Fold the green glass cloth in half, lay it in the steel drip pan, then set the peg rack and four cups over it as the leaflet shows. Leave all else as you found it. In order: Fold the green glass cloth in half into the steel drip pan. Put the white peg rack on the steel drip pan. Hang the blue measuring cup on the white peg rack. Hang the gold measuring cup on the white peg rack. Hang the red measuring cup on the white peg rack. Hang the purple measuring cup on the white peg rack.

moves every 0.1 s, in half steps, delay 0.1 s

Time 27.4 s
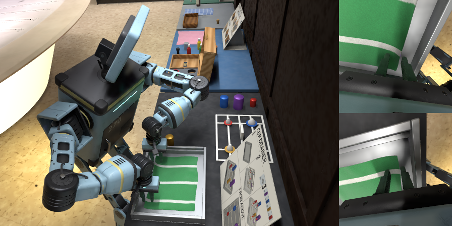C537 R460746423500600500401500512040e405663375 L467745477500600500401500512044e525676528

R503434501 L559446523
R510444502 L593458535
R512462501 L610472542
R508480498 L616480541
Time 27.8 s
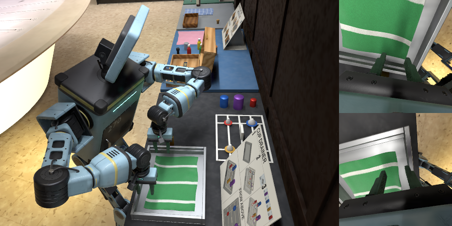C537 R461733423500600500401500512047e403658375 L482734483500600500401500512046e531670546

L616482541
L616484541e507484591
L616488541e501486585
L618492540e498494573
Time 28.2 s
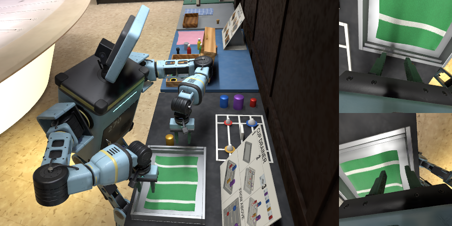C537 R461732423500600500401500512047e403657375 L507731492499600500401499512046e533668567

L616494541e495498564
L616498541e494502553
R500500500 L619500542499502498500e494502544
L619504542e495504530
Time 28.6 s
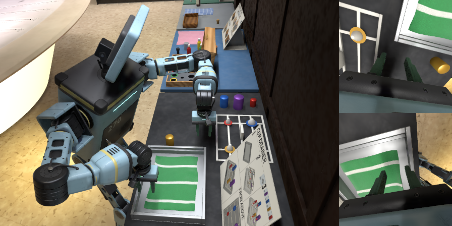C537 R461732423500600500401500512047e404657375 L533730501499600500401499512046e532668579

L616502541e497504520
L616502541e498502510
L614502542
L605498538
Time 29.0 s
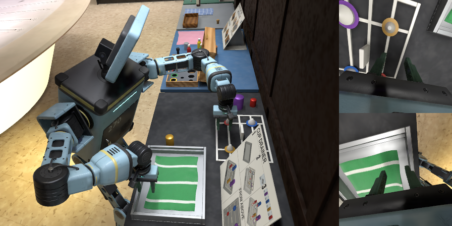C537 R461732423500600500401500512047e404657375 L559731510499600500401499513046e531669582

L591500532
L566504522
L540506513
L519504506
